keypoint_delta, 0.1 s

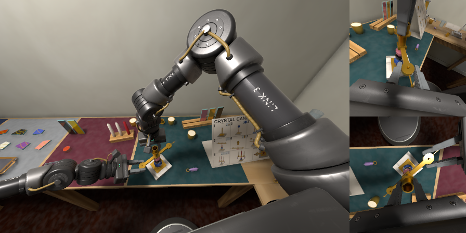R -96 503 311, 0 100 0, -98 0 -22, 28. L -161 564 253, 80 50 32, 37 0 -93, 31. Base. Camera 1520, 0 68 73, 100 0 0

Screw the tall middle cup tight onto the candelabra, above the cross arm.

R500500500472500493527500507 L501500500497500505501500497 B500500500
